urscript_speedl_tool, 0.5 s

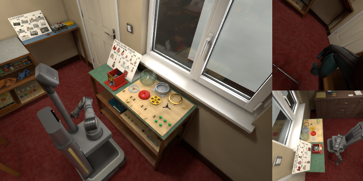R -687 1564 1023, 0 100 2, -23 -2 97, 8, tips 15 24 91, 15 55 92, 5 36 63. Base. Camera 1920, 0 74 68, 100 0 0

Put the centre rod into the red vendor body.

speedl(in_tool([0.000, -0.001, 0.080, 0.00, 0.00, 0.00]), a=5)
rq_move(228)
set_thumb([0.000, 0.000, 0.000])
set_index([0.000, 0.000, 0.000])
set_middle([0.000, 0.000, 0.000])
set_base([0.000, 0.000, 0.000])
